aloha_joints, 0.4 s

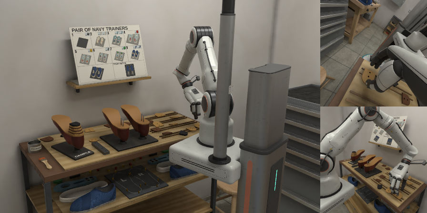R joints 36 36 95 -48 102 136, 385 -345 67, -4 -8 -100, -97 26 2, 57, tips 21 27 176, 34 105 178, 9 105 178, -14 57 93, -31 56 85. Torso joints 530. Base. Camera -719 1252 717, 64 -72 -29, -75 -67 0
[0.624, 0.632, 1.651, -0.840, 1.774, 2.376, 0.42, 0.021, 0.027, 0.176, 0.034, 0.105, 0.178, 0.009, 0.105, 0.178, -0.014, 0.057, 0.093, -0.031, 0.056, 0.085, 0.530, 0.000, 0.000, 0.000]

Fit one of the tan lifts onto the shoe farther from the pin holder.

[0.625, 0.636, 1.655, -0.835, 1.747, 2.394, 0.42, 0.021, 0.027, 0.176, 0.033, 0.105, 0.178, 0.009, 0.105, 0.177, -0.014, 0.057, 0.093, -0.030, 0.056, 0.084, 0.530, 0.000, 0.000, 0.000]
